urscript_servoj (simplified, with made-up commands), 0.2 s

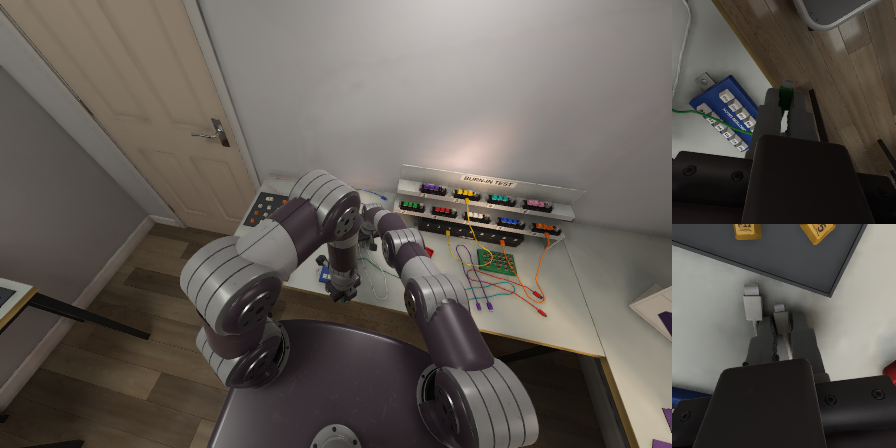R joints -22 96 3 30 1 47 -8, 573 18 13, 5 3 -100, 49 -87 0, 18. L joints -29 17 59 100 19 4 -122, 289 57 126, -1 -2 -100, -75 66 0, 11. Torso joints 838. Base. Camera 14 16 905, 57 13 -81, 22 -98 0
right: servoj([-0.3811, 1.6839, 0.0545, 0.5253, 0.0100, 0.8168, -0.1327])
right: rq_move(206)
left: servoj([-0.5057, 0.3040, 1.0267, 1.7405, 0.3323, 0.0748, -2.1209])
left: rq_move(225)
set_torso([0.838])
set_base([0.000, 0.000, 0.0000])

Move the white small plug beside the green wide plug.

right: servoj([-0.3807, 1.6922, 0.0492, 0.5186, 0.0110, 0.8206, -0.1411])
right: rq_move(255)
left: servoj([-0.5054, 0.3041, 1.0257, 1.7410, 0.3317, 0.0751, -2.1206])
left: rq_move(255)
